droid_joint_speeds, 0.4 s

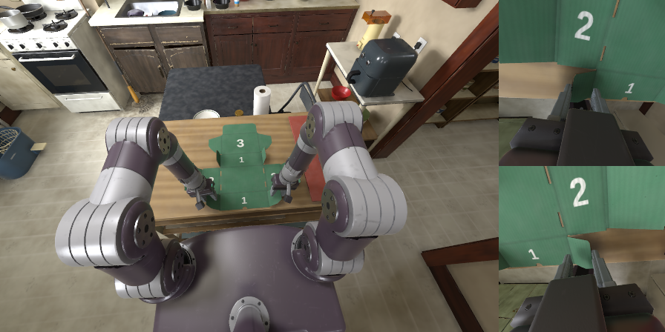R joints 3 14 61 97 49 13 -50, 334 -164 956, 0 17 -99, -3 -98 -17, 38. L joints -4 13 62 93 44 14 -40, 341 130 956, -1 -17 -99, -2 -98 17, 39. Torso joints 853. Base. Head -6 58. Camera 9 -7 1715, 53 -5 -85, -10 -99 0

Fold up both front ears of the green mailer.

[0.01, -0.05, 0.05, -0.03, 0.04, 0.03, -0.05, 0.62, 0.02, -0.04, 0.05, -0.02, 0.05, 0.03, -0.06, 0.62, -0.001, 0.000, 0.000, 0.000, 0.00, 0.00]
